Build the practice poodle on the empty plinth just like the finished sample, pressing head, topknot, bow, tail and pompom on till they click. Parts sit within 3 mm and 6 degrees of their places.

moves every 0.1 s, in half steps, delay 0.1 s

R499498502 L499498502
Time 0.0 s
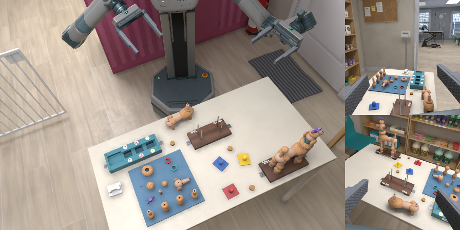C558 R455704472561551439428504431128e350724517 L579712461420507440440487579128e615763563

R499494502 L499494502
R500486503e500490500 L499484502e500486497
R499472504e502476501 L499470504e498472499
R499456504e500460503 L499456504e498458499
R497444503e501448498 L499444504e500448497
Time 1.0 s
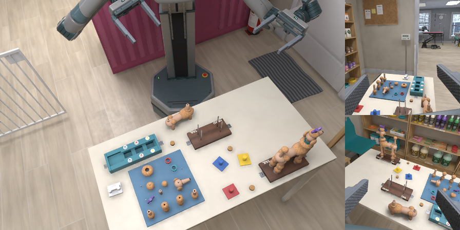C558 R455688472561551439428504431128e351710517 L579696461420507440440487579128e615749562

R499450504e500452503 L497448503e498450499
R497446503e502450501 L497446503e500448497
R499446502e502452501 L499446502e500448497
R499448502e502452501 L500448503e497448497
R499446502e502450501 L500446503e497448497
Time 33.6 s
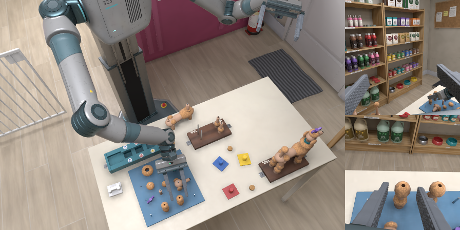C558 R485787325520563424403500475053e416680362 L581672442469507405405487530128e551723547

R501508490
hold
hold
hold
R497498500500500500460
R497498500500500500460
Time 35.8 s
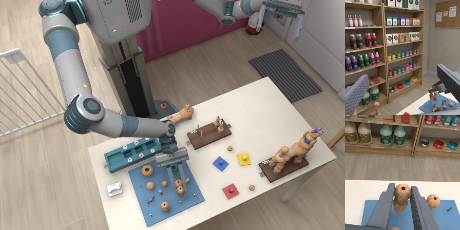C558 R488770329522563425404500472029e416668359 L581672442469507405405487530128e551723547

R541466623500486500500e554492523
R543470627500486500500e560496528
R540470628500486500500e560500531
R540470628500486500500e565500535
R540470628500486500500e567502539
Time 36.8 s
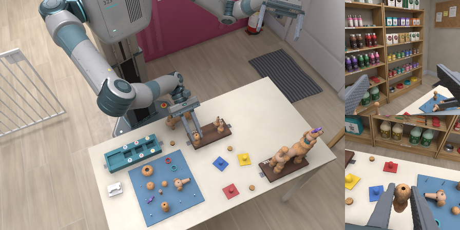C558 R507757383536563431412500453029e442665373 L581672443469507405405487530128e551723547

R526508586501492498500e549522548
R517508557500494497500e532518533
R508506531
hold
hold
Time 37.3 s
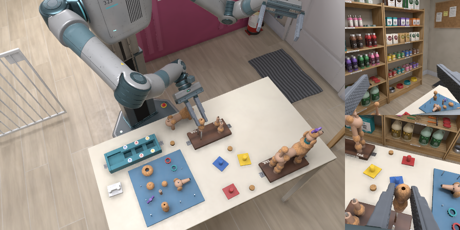C558 R512758400540562433414500448029e451670382 L581672443469507405405487530128e551723547

hold
hold
R497508500
R497518500
R496524499
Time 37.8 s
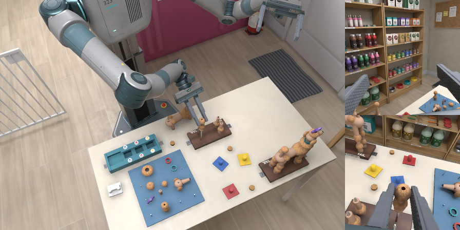C558 R512759400541562433414500448029e452670383 L581672443469507405405487530128e551723547

R497524500
R497528500
R497534500
R497552500
R497568500e500548518
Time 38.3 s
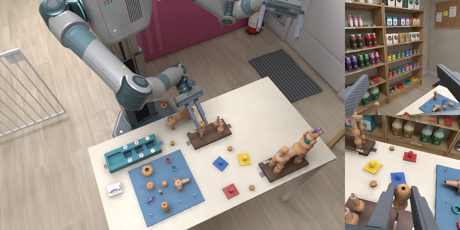C558 R512765400541562433414500448029e451675384 L581672443469507405405487530128e551723547

R497578500e500552521
R497576500e499552523
R496568502e496550520
R497556500e496542517
R497542500e498526511
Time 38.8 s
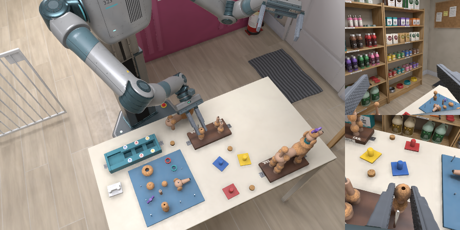C558 R512782400541562433414500448029e451686388 L581672443469507405405487530128e551723547

R497526500e499516507
hold
R497504500
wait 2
R497500500502500501517
hold
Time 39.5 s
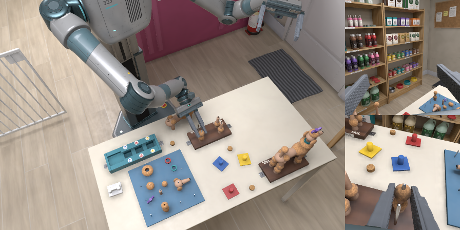C558 R512786400541562433415500448029e451690390 L581672443469507405405487530128e551723547

hold
hold
hold
hold
R497474503504500501500
R495450503507500504500
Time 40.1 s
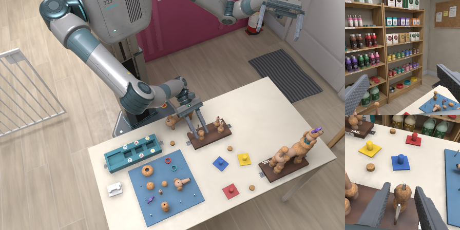C558 R512786400540563434415500448046e450690390 L581672443469507405405487530128e551723547

R487426497513502506500
R476418482513508509500e482424450
R459436446509516505500e469436447
R441462412503522503503e454460447
R428484387497528500500e441482446
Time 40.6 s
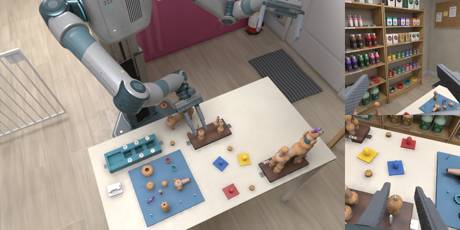C558 R509773397535569437413500451046e447678381 L581672443469507405405487530128e551723547

R426488378496530499500e437486448
R425492376496530499500e438486452
R423492378496530499500e439486455
R423492378494530500500e436490458
R423490378493530499503e438490462
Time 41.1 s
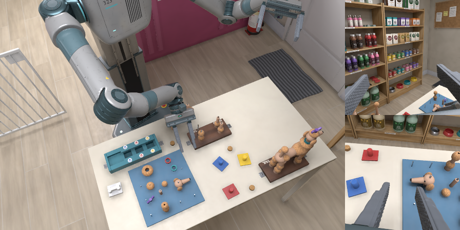C558 R494771372521568430404500471049e434673369 L581672442469507405405487530128e551723547

R425492379493530499500e438488465
R425492379494530498503e442488469
R425492379496530499500e443490471
R425496382496528499500e447494475
R437518395496524499500
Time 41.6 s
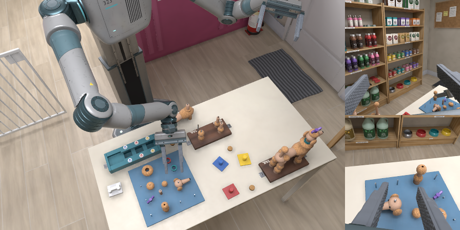C558 R478769345505565424400500493053e420671361 L581672442469507405405487530128e551723547

R453540414496516499500
R473550442497510500500
R486542467
R495524485
hold
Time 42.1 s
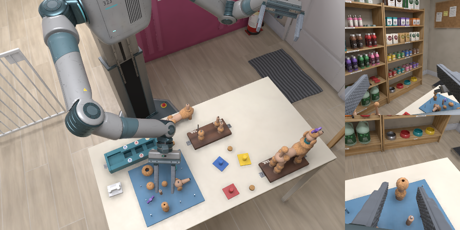C558 R470777328495563423400500506053e414675360 L581672442469507405405487530128e551723547

hold
hold
hold
R497510492
R496520480
R495532469
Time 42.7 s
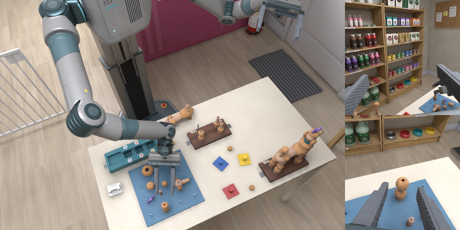C558 R470778327496563422400500506053e414677360 L581672443469507405405487530128e551723547

R494536461e501522508
R494536458e505522510
R496532459
R495526469
R496518478
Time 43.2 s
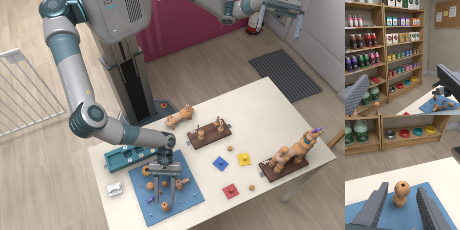C558 R469786318495563422400500506053e414681362 L581672442469507405405487530128e551723547

R498508487
R498502496501498498500
hold
R497498500
hold
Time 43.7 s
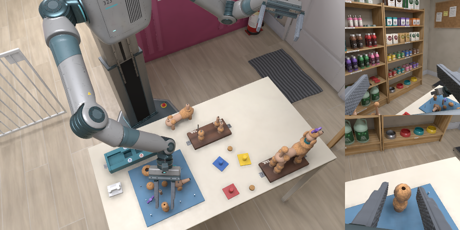C558 R469789315496563423400500505053e414683362 L581672443469507405405487530128e551723547

R497498500500500500460
R497498500500500500460
R497498500500500500460
R497498500500500500490
R497498500500500500490
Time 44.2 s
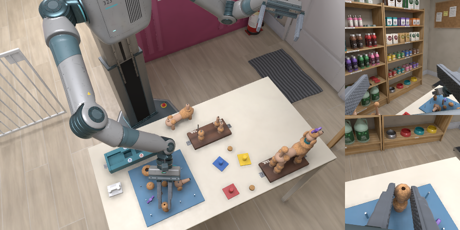C558 R469789315496564423400500505028e414683362 L581672443469507405405487530128e551723547

R497498500500500500490
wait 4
R497476500
R497452503
R499422504e489444480
R502410513e491434479
R513412537500496500500e502440486
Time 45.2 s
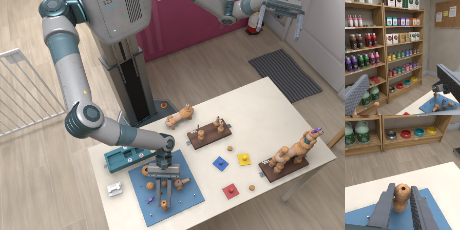C558 R469780316496563423400500505028e412678360 L581672442469507405405487530128e551723547

R526426568500490500500e511454494
R538446594500486500500e529468504
R544464607500484500500e542486513
R548472616499484502500e552492519
R548476619500484500500e554504523
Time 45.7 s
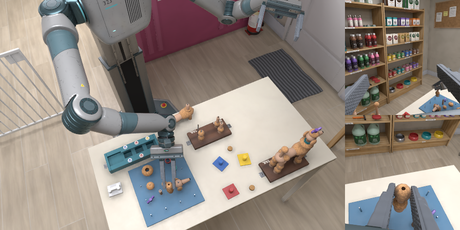C558 R476767333503564423400500496028e415668359 L581672443469507405405487530128e551723547

R550476620500482500500e557502526
R548478619500482500500e560502528
R550478620500482500500e566502534
R550478620500484500500
R550476620500484500500
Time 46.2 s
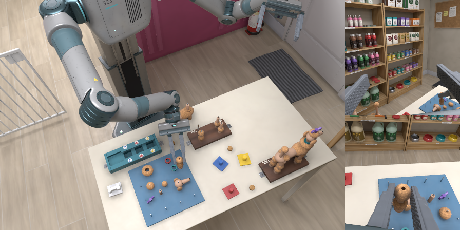C558 R487762358513563424401500483028e427668364 L581672442469507405405487530128e551723547

R550478620500482500500
R548478621500482500500e570504547
R548478621500482500500e573502553
R547476620500482500500
R548480619500482500500
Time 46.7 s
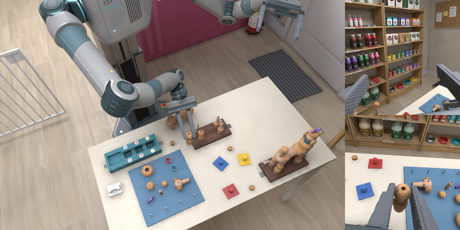C558 R499758385523563426405500470028e442669374 L581672442469507405405487530128e551723547

R545492610501484498500
R540504598500486497500e557522563
R528510575498490499500
R518510553500492500500
R509504526
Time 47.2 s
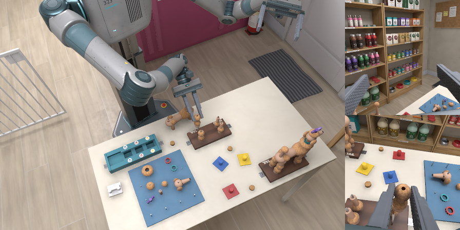C558 R508757406531563429408500460028e455673386 L581672443469507405405487530128e551723547

R502502513
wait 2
R497498500
hold
R497502500
R497512500
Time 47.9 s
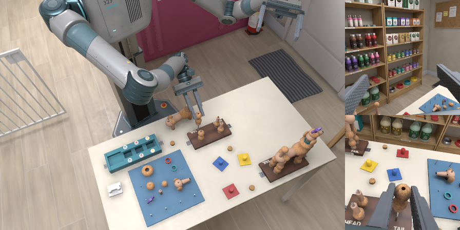C558 R509758408532564430409500459028e456674389 L581672443469507405405487530128e551723547

R496520502
R496524502
R497526500
R497530500
R497542500
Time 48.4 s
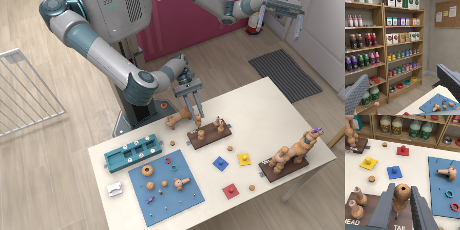C558 R509762408531563429409500459028e456677390 L581672443469507405405487530128e551723547

R497560500
R497572500e499550523
R496578502e499552526
R499574502e499548526
R497564500e496542520
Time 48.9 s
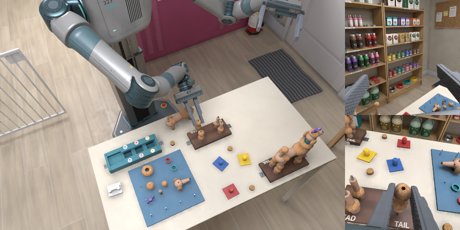C558 R509774408531563429409500459028e455686393 L581672443469507405405487530128e551723547

R497548500e495532515
R497532500
R497520500
hold
hold
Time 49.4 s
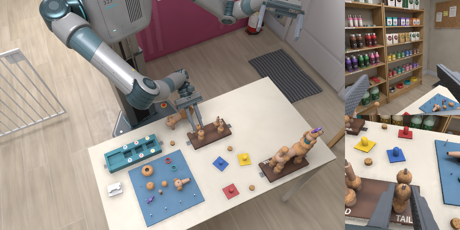C558 R508786408531563429409500459028e455692396 L581672443469507405405487530128e551723547

hold
R497500500500500500518
hold
hold
hold
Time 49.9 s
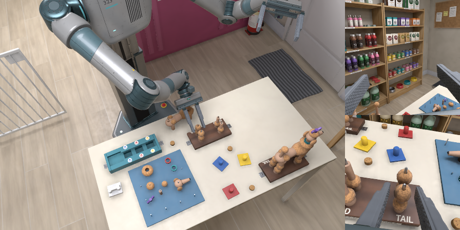C558 R509787408531563429409500459046e455693396 L581672442469507405405487530128e551723547

hold
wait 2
R497476503504500501500
R496454505509500502500
R494426500513500503500
R489412491515500507500e491424450
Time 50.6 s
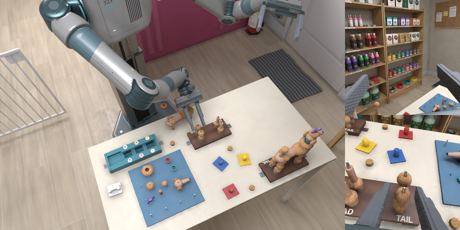C558 R508782409531566431409500459046e454690395 L581672443469507405405487530128e551723547

R486410458512498505500e477412435
R482418426506496502500
R477428401500494500500
R474434390498494499500
R465438388498492499500e425424424
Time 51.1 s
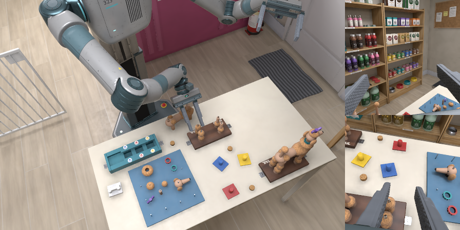C558 R505765396531570436410500457046e448673380 L581672443469507405405487530128e551723547

R458440390498492499500e418424429
R446442395498492499500e410426433
R435446398497492497500e403430437
R422452403497492497500
R414458410497492500500e370462440
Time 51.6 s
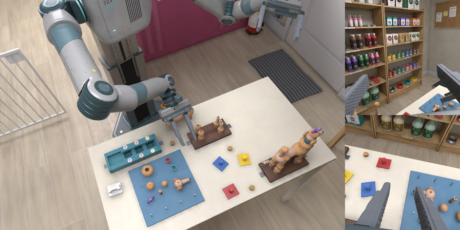C558 R495752372536569437413501451046e429657364 L581672443469507405405487530128e551723547

R409460413497492500500e348482443
R406462416498492499500e329502450
R403462416497492497500e313514459
R403462416497490497500e307522475
R403462416497490497500e308514490
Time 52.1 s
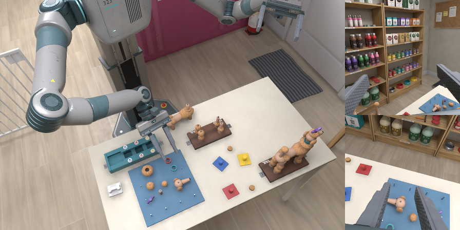C558 R476744354540568439416501446046e396652352 L581672442469507405405487530128e551723547

R402462418497490497500e315514506
R400466423497492497500e314518519
R394470430497492497500e313534536
R388478440497492497500e311550553
R380484449496492499500e318550567
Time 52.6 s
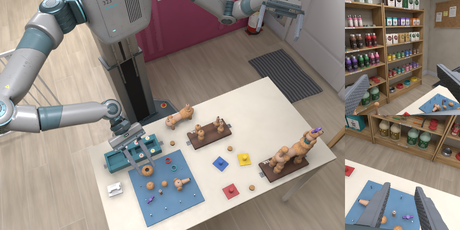C558 R457738338545567441420501441046e354656353 L581672442469507405405487530128e551723547

R373492464496492499500e328542579
R372498474496492499500e343532586
R377502483497492497500e362520589
R389504488497494497500e384506582
R414502492497496497500e419496562
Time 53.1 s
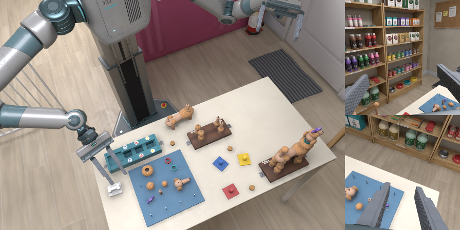C558 R429736329549565442424501435046e318665370 L580672442469507405405487530128e551723547

R441502494e449492540
R470500498500498500500e477496520
hold
hold
hold
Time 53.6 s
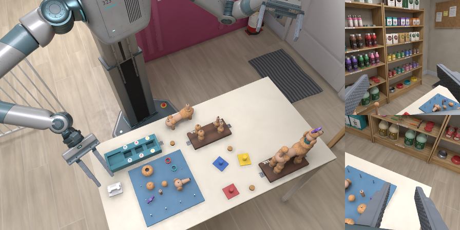C558 R419737328551564443425500434046e306664379 L580672442469507405405487530128e551723547

hold
hold
hold
hold
R500500503
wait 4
L496504499503500500500
L488522490507500498500
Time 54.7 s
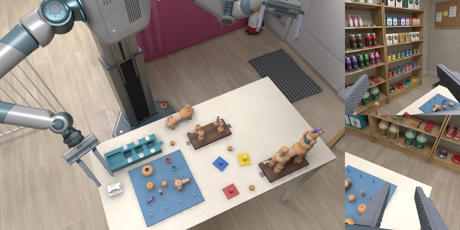C558 R419737328551565443425500434046e306664379 L580672442469507405405487530128e551723547

L477546475514500499500
L463574460523500498500e491510495
L447600448531498498500e487514494
L432624444536498495500e484518494
L418644445542498491500e483518498
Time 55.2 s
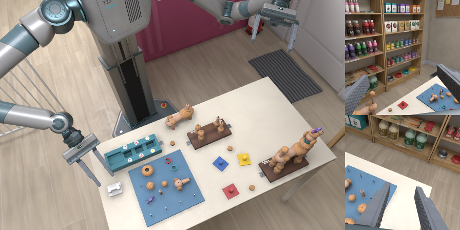C558 R419737328551565443425500434046e306664379 L575684436470519407405484528128e550724547

L404658449545498488500
L392662457544498486500
L383660467542498486500
L375652479537498482500e472524502
L370638488531500482500e472522505
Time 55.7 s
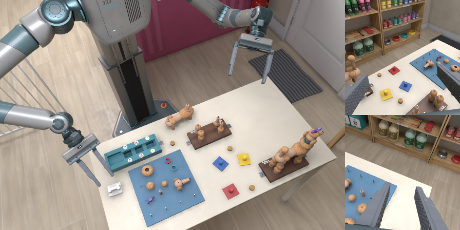C558 R419737328551565443425500434046e306664379 L557714425474547416404484521128e544729547

L368622497526500483500e473520506
L370602504520502483500e472522505
L375582510513502485500e472520505
L383562515507502485500e473518506
L395546517504502490500e478516507
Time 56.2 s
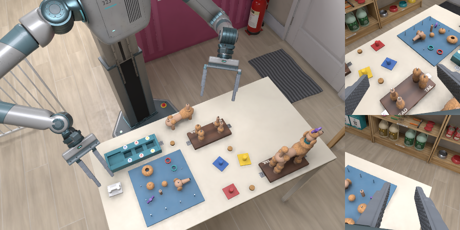C558 R419737328551565443425500434046e306664379 L526744423482567428402494518128e538734548

L409530516501502493500e481514507
L426518515498502496500e483510504
L444510512e489506504
L465506510498502499500
hold
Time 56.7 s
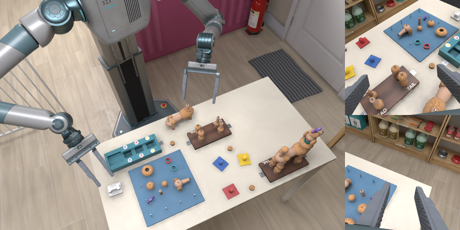C558 R419737328551565443425501434046e306664379 L507751425486569429402500519128e533737550

L495500503
hold
hold
L500498503
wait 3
L502496504
L500496506
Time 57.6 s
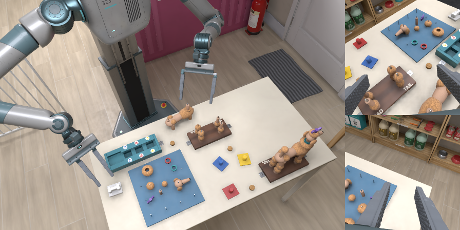C558 R419737328551565443425501434046e306664379 L505751426486569429402500520128e533738550

hold
hold
hold
L494510516500500500484
L488522532500500500460
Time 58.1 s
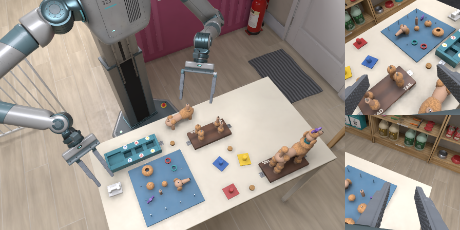C558 R419737328551565443425501434046e306664379 L505751426486569429402500520128e533737550

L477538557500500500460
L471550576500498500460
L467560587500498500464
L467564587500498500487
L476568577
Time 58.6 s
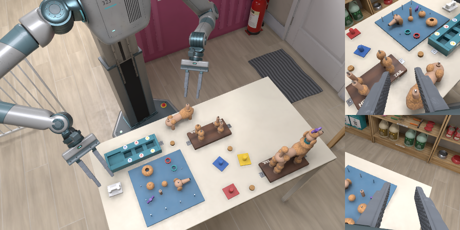C558 R419737328551564443425501434046e306664379 L500761439486569429402500519040e526736565

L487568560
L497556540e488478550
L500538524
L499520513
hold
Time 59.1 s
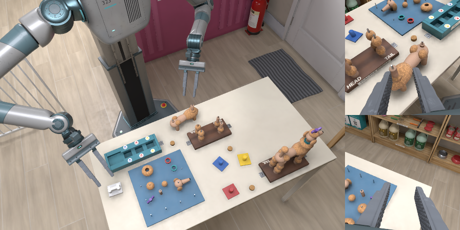C558 R419737328551565443425501434046e306664379 L497773449486569429402500519040e521732581

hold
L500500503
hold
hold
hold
